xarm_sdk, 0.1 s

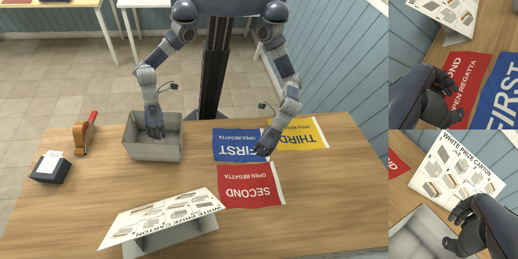R 530 -327 1044, 9 2 -100, 98 16 9, 30, tips 15 25 124, 22 70 126, 4 69 125, -12 68 121, -27 68 109. L 575 135 946, 0 1 -100, -77 64 0, 31, tips 15 -24 124, 21 -70 125, 4 -69 125, -13 -71 122, -28 -72 109. Base. Camera 973 -227 1745, -54 6 -84, 5 100 3
right.set_servo_cartesian([530.5, -327.2, 1043.8, 174.9, -0.1, 99.5])
right.set_gripper_position(265)
right.move_thumb(14.7, 24.7, 124.5)
right.move_index(21.6, 70.0, 125.5)
right.move_middle(4.0, 69.4, 125.2)
right.move_ring(-12.4, 67.8, 121.5)
right.move_little(-27.3, 68.0, 109.1)
left.set_servo_cartesian([574.8, 134.6, 945.6, 180.0, 0.4, -129.6])
left.set_gripper_position(275)
left.move_thumb(14.8, -23.6, 124.3)
left.move_index(21.2, -69.9, 125.0)
left.move_middle(3.9, -69.5, 124.9)
left.move_ring(-12.7, -70.6, 121.5)
left.move_little(-27.6, -72.2, 109.5)
base.move(0.0, 0.0, 0.0)

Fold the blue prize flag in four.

right.set_servo_cartesian([516.1, -285.8, 1043.3, 174.9, -0.1, 106.9])
right.set_gripper_position(273)
right.move_thumb(14.8, 23.5, 124.4)
right.move_index(21.6, 70.6, 125.5)
right.move_middle(3.9, 70.0, 125.2)
right.move_ring(-12.6, 69.6, 121.3)
right.move_little(-27.3, 72.2, 109.1)
left.set_servo_cartesian([574.0, 130.6, 941.2, 179.9, 0.1, -134.5])
left.set_gripper_position(272)
left.move_thumb(15.0, -23.5, 124.2)
left.move_middle(3.9, -69.6, 124.9)
left.move_ring(-12.7, -70.7, 121.5)
left.move_little(-27.6, -72.4, 109.5)
